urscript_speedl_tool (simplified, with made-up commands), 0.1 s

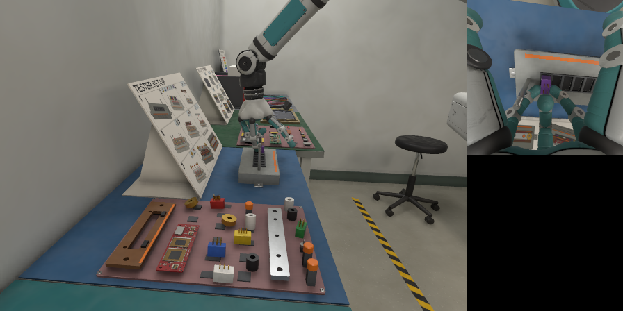R 82 270 888, 12 99 -1, -80 9 -60, 87, tips 0 -119 127, 110 -36 130, 9 12 147, 13 -17 93, -14 -5 147. Camera 322, 1 32 95, 100 -2 0

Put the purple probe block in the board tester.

speedl(in_tool([0.000, 0.001, 0.008, 0.00, 0.00, 0.00]), a=5)
rq_move(140)
set_thumb([0.000, 0.000, 0.000])
set_index([0.000, 0.000, 0.000])
set_middle([0.000, 0.000, 0.000])
set_ring([0.000, 0.000, 0.000])
set_little([0.000, 0.000, 0.000])
